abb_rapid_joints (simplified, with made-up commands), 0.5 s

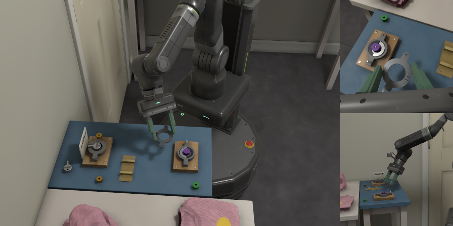R joints -2 18 95 39 50 105, 518 71 852, 34 49 -80, 82 -57 0, 56. Torso joints 253. Base. Camera 1190 514 1792, -58 -37 -72, -53 85 0
MoveAbsJ [-1.8,18.1,95.2,39.0,50.0,105.0], v10, fine, tool0;
g_MoveTo 56.3;
Set_torso [253.2];
Set_base [0.0,0.0,0.0];

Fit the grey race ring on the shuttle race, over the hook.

MoveAbsJ [-12.1,19.8,94.1,38.8,47.2,108.5], v200, fine, tool0;
g_MoveTo 52.3;
Set_base [-0.1,0.1,0.0];
